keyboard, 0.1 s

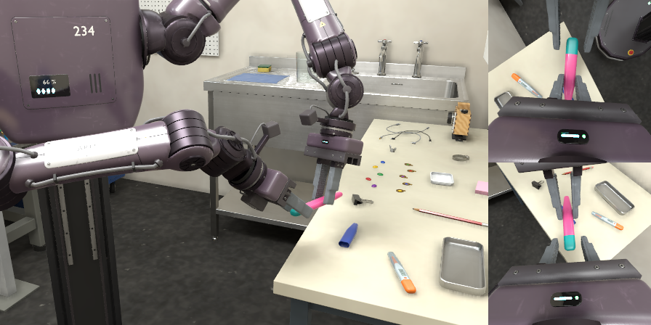R 100 370 796, 68 65 35, 56 -14 -82, 44. L 158 365 837, -18 94 -28, -56 14 82, 22. Camera 477, 0 33 94, 100 -1 0

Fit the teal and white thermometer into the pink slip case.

R> a4 r4 s2 L> d1 x7
